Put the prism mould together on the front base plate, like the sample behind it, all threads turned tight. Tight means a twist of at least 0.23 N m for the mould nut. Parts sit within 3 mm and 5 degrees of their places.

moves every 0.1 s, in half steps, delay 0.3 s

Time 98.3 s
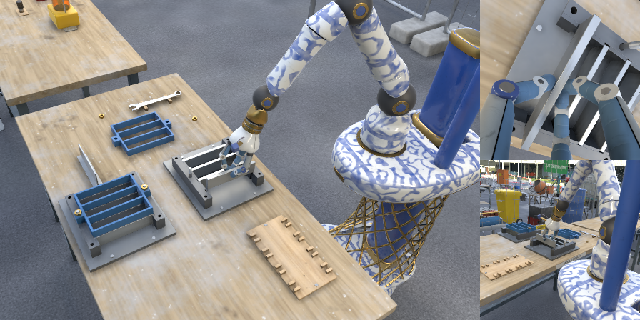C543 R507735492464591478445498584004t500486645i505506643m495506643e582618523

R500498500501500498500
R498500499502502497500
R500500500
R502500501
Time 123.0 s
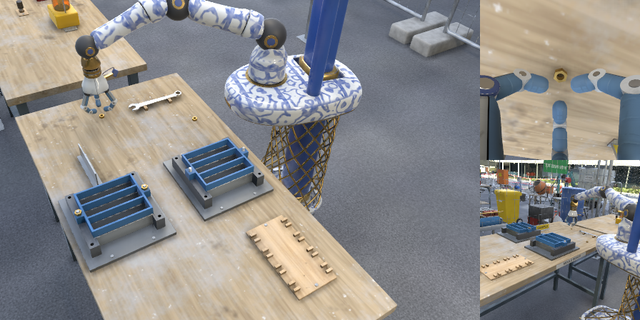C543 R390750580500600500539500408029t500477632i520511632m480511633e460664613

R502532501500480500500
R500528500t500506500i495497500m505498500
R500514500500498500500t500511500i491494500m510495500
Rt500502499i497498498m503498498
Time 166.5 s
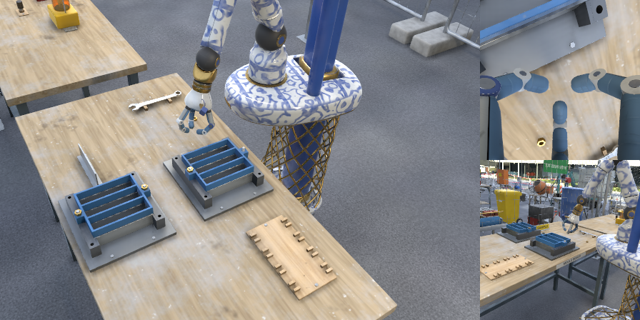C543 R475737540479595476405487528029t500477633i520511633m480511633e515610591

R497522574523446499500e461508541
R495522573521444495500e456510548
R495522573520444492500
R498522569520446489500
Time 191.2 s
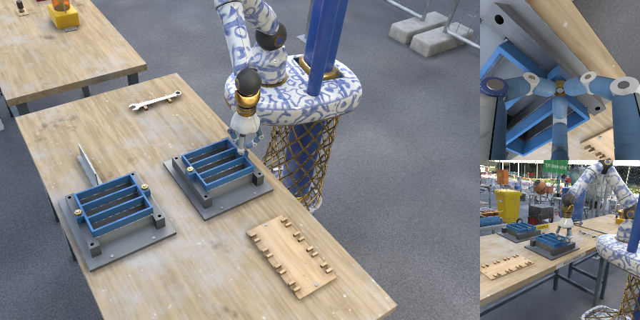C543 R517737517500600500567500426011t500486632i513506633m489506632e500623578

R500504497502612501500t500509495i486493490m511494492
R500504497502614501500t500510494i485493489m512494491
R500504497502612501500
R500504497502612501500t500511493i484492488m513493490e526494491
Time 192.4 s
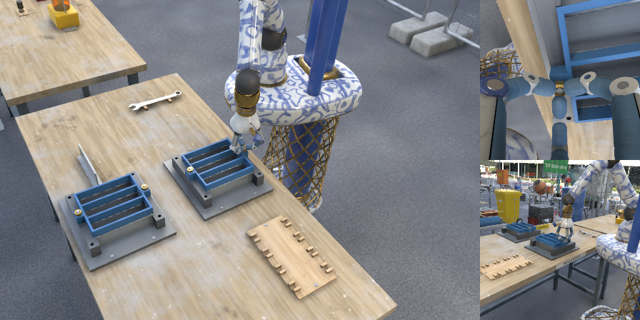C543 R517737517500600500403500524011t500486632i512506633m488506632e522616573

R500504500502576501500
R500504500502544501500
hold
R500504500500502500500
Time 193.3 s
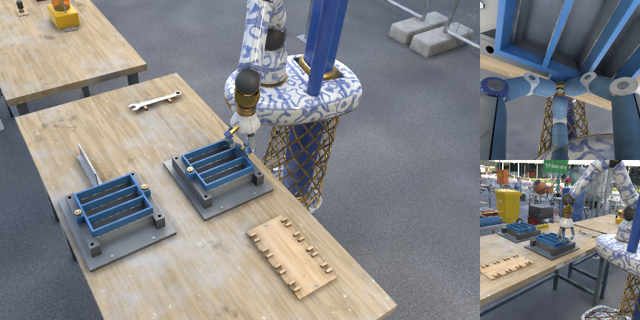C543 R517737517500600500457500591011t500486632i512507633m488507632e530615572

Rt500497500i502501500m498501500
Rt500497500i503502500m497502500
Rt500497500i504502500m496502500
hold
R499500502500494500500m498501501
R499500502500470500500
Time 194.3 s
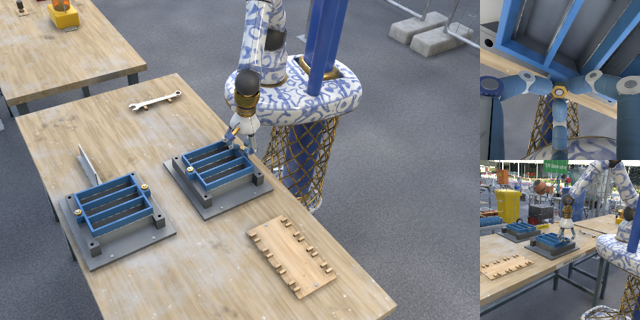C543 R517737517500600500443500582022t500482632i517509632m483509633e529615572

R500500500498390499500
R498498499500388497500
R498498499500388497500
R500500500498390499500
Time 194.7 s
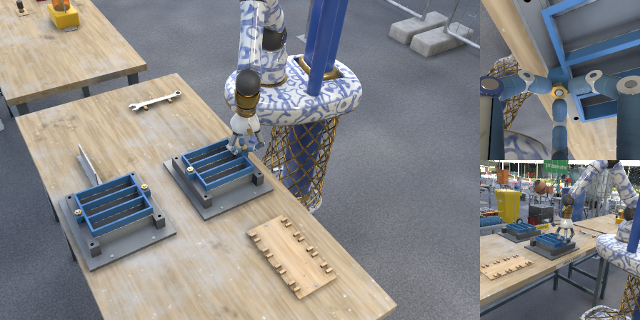C543 R517738517499600500402499518022t500481633i517509632m483509633e523616573

R500500500498388499500
R500500500500388500500
R501500498500390500500e464512506
R501500498498390499500
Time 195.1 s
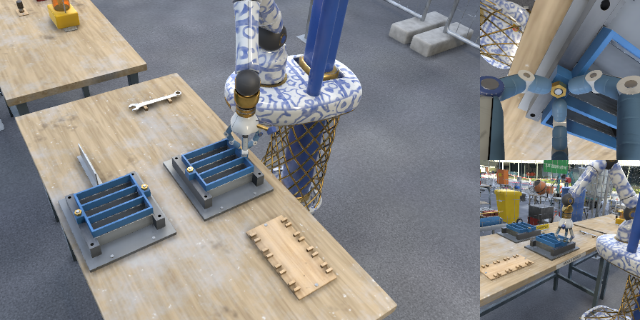C543 R517737517500600500422500438022t500481633i517509632m483509633e517617574

R500498500498390499500
R500498500500390500500
R501500498500388500500
R500500500500388497500
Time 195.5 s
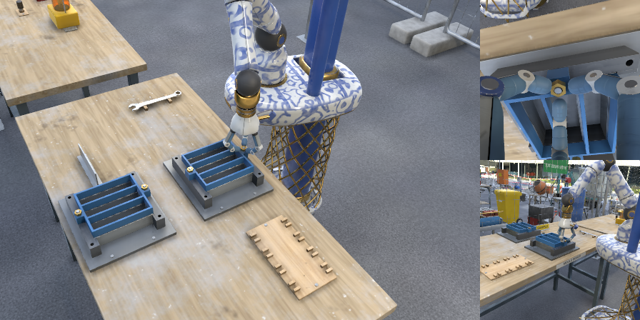C543 R517737517500600500495500400022t500481633i517509632m483509633e509619576

R502500501500390497500
R502500501498390499500e458524507
R502500501500388500500
R499498502500388500500
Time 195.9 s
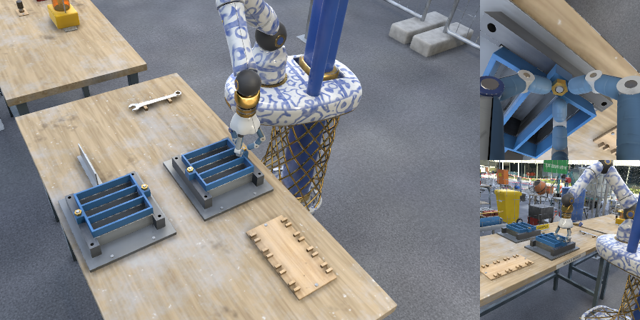C543 R517737517500600500572500430022t500481633i517509632m483509633e502623577

R499498502498388499500
R500500503498390499500
R502500501498394499500e462534505
R500500500500406500500
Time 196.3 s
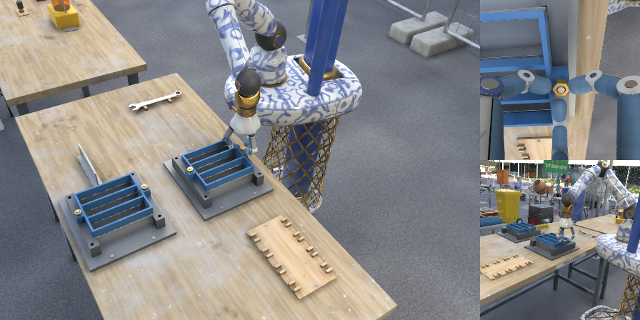C543 R517737517500600500600500509022t500481633i517509632m483509633e493628579

R497500500500426500500
R500500500500458500500
hold
hold
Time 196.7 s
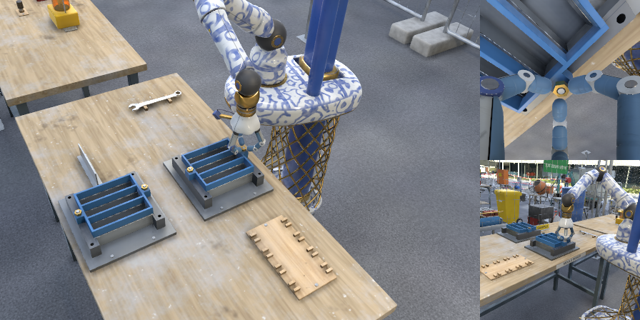C543 R517737517500600501567500575022t500481633i517509632m483509633e485635580

hold
Rt500505500i496498500m505498500
hold
Rt500505500i496498500m505498500
Rt500504500i496498500m504497500
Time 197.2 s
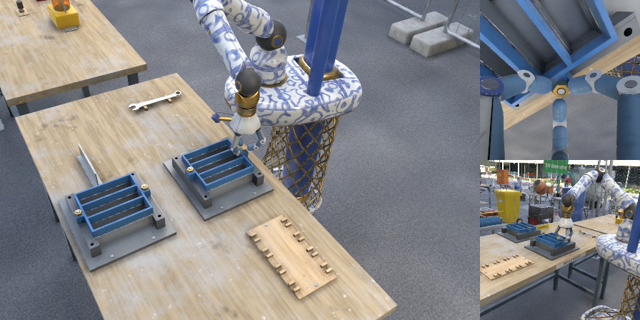C543 R517738517500600501557500582022t500481633i517509632m483509633e484636580

Rt500500499i498499499m502499499
Rt500502498i496498497m505497497
R500500500500516500500m505497496
R500500500500546500500m504498497
R500500500500574500500i496498497
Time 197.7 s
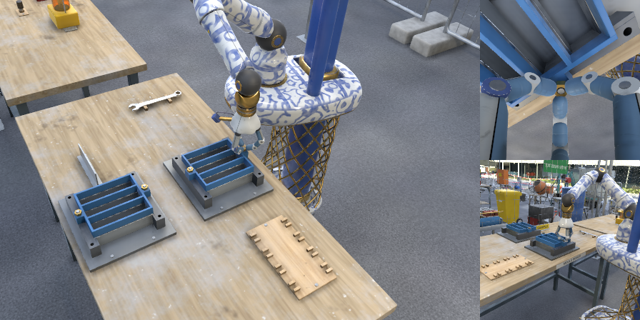C543 R518737517500600501557500582012t500487633i513507633m488507633e484636580

R501500498500594500500t500502498i495497496m505497496e528474495
R501502498502608501500t500503498i494497496
R501502498502612501500i493497496m506497496
R500500497502612501500t500504498m506496496e536474494
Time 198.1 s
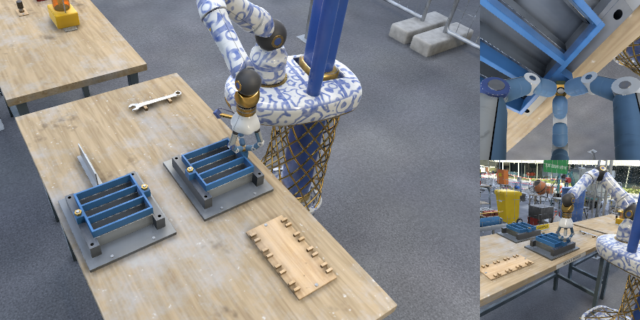C543 R518737517500600500580500560011t500487632i513507632m488507632e487633580

R500500497500610500500t500505497i492496495m507496495
R500502497499612502500t500506496i491496494
R500502497502612501500i490496494m508496494
R500502497502610501500
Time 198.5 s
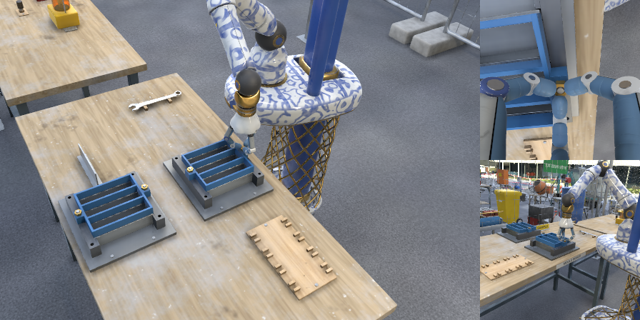C543 R517737517500600501598500480011t500486632i513507632m489506632e494627578

R500502497502610501500t500507495i489495493m509495493e533486491
R500502497500610500500
R500502497500612500500t500509494i488495491m511494492
R500502497502612501500
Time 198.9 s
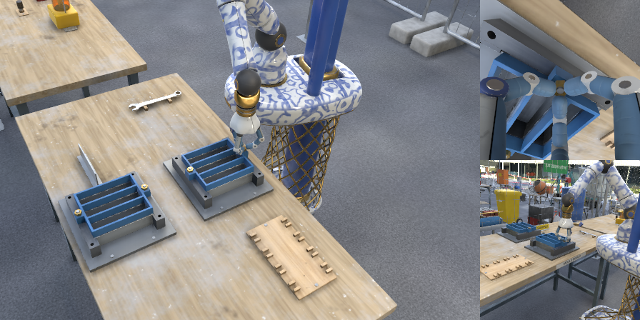C543 R517737517500600500550500413011t500486632i513506632m489506632e504621577

R500502497502612501500t500510494i486494491m512494492
R500502497502610501500
R500502497502610501500t500511492i485494489m513493490
R500502497500612503500
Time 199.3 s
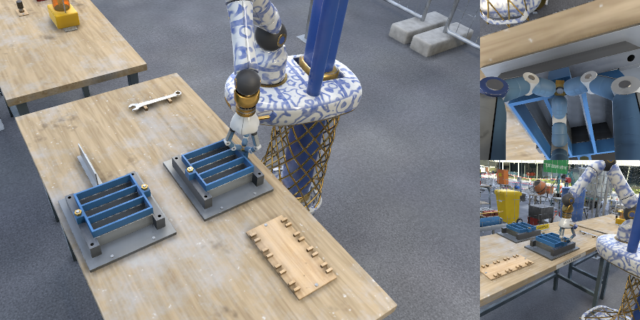C543 R517737517500600500467500406011t500486632i513506632m489506632e511618576

R498502499500610503500t500512491i484493488m515493488e525496493
R498502499502610501500
R498502499500612500500
R498502499502612501500
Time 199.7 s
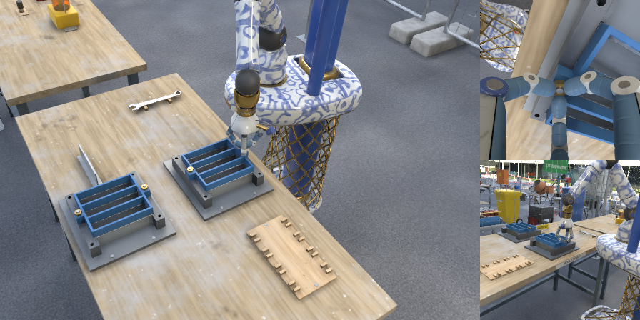C543 R517737517500600500407500463011t500486632i513506632m488506632e519616574

R498502499502612501500
R498502499502600501500
R498502499502586501500
R498502499502560501500
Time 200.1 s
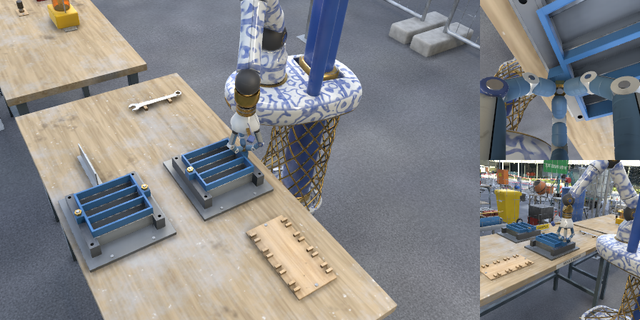C543 R517737518500600500411500545011t500486632i513506632m488506632e524615573

R498502499500526500500
hold
hold
Rt500506496i492496495m508496495
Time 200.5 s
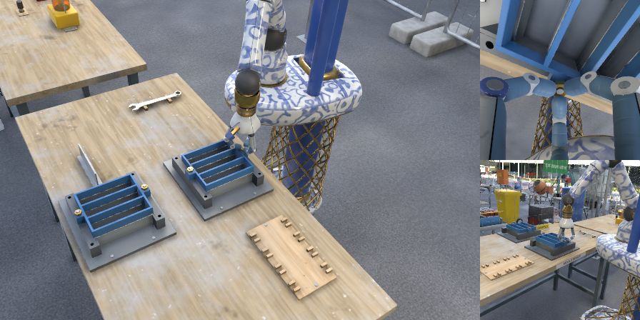C543 R517737517500600500455500589011t500486632i513506632m488506632e529615572

Rt500500499i499500500m501500500
Rt500499500i501500500m499500500
Rt500498500i502501500m499501500
Rt500497500i503502500m498501500
Rt500496500i503502500m498502500
Rm497502500
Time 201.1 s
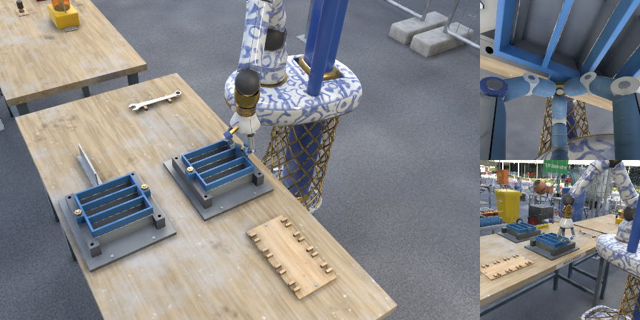C543 R517737517500600500458500591012t500486631i513506632m487506632e529615572

hold
R500500500500484500500m498502500
R500500500500454500500t500500501i501501501
R499500502500426500500
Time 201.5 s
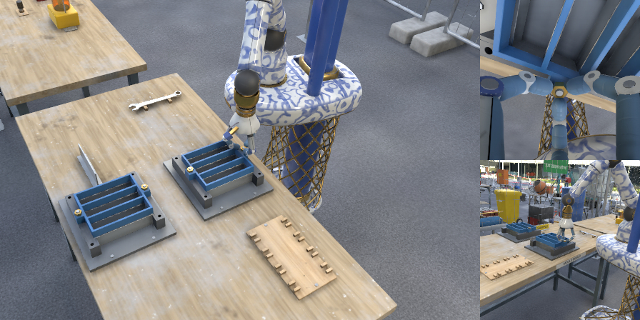C543 R517737517500600500457500590019t500482631i516508632m485508632e529615572

R499500502500404500500t500500501m500500501
R500500500498392499500
R498498499498388499500e465504507
R498498499498388499500
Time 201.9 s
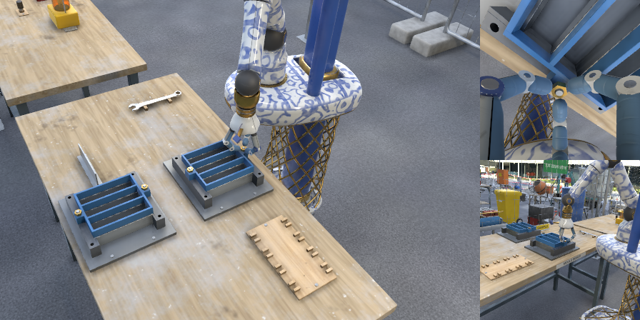C543 R517737517500600500424500565021t500481632i516509633m483509632e527615572

R498500499498388499500
R500500500498388499500
R500500500501390498500
R501500498501390498500
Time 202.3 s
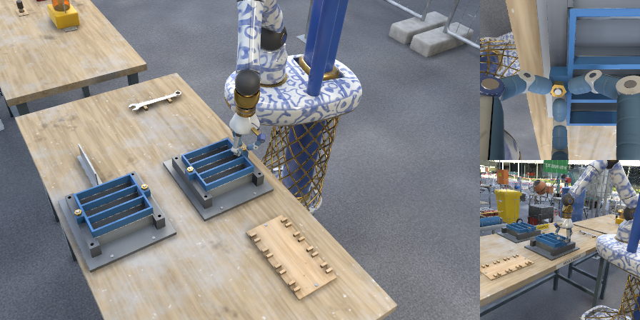C543 R517737517500600500401500486022t500481633i517509633m484509633e521616574

R501498498498390499500
R500498500498390499500
R500500500498390499500e460514508
R500500500498390499500
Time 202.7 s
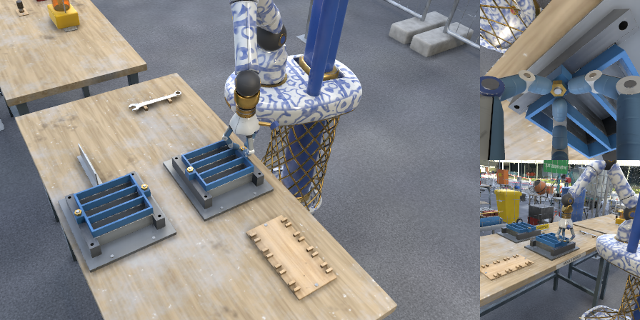C543 R517737517500600500445500416021t500481633i517509633m484509633e514618575

R500500500500388500500
R502500501500388500500
R503500500498390499500
R502498501498390499500
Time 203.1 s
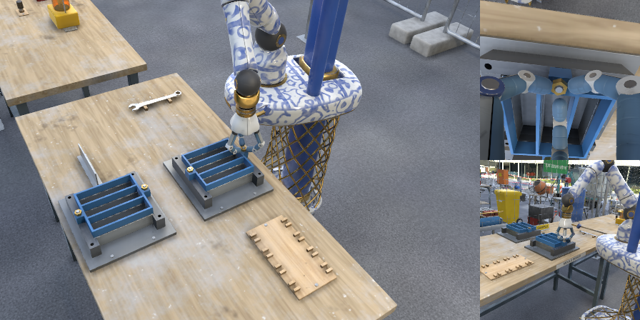C543 R517737517500600500527500404021t500481633i517509633m484509633e506620577

R500498500500388500500e457526506
R500500500500390500500
R499500502500390500500
R500500503500390500500
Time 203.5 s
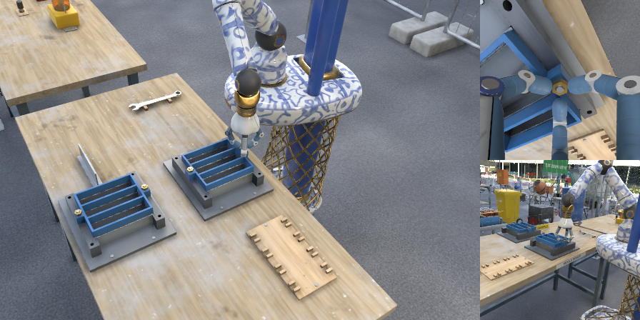C543 R517737517500600500590500457021t500481633i517509633m484509633e498624578

R502500501498390499500
R499498502498398499500
R499498502500414500500e469530505
R500500500500442500500
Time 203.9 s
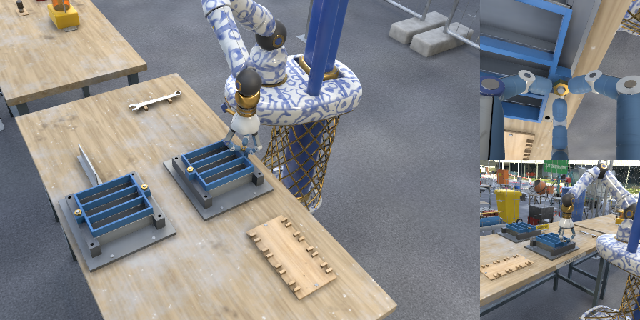C543 R518737517500600500592500539021t500481633i517509633m484509633e490630579

R500500500500474500500
hold
R500500500500500500500
hold
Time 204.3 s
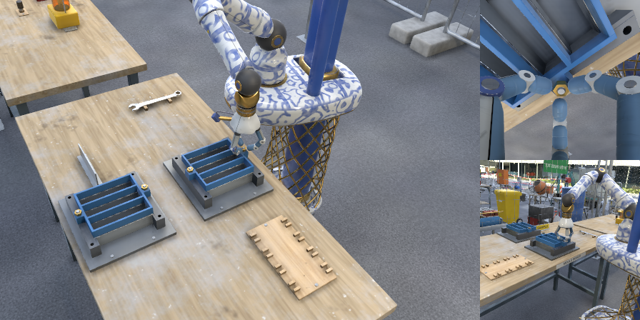C543 R517737517500600500558500582021t500481633i517509633m484509633e483636580

hold
Rt500505500i495498500m505497500
hold
Rt500505500i495498500m505497500
Rt500504500i495497500m505497500
